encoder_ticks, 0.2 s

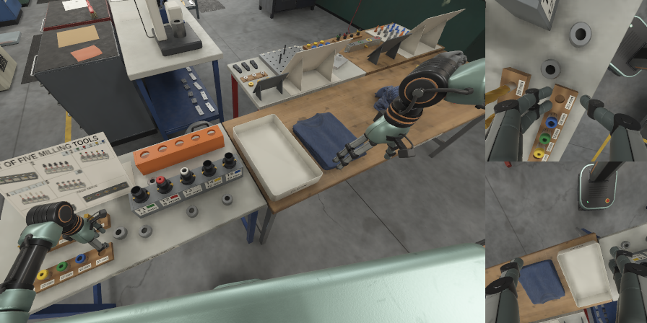R joints -17 117 123 -77 61 123, 394 -394 421, 0 0 -100, 0 100 0, 126, tips 0 -75 146, 12 74 147, -12 74 147. L joints -5 37 87 38 -83 32, 389 459 118, 0 0 -100, -83 -56 0, 41, tips 0 30 145, 12 -29 147, -12 -28 146. Torso joints 924. Base. Camera 124 -11 875, 56 -9 -82, -16 -99 0
1850,3377,3442,1177,2742,3450,126,0,-75,146,12,74,147,-12,74,147,1992,2471,3039,2475,1106,2415,41,0,30,145,12,-29,147,-12,-28,146,924,0,0,2048

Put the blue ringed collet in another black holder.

1850,3378,3442,1177,2742,3450,126,0,-75,146,12,74,147,-12,74,147,1977,2530,2961,2544,1176,2370,41,0,30,145,12,-29,147,-12,-28,146,924,0,0,2048
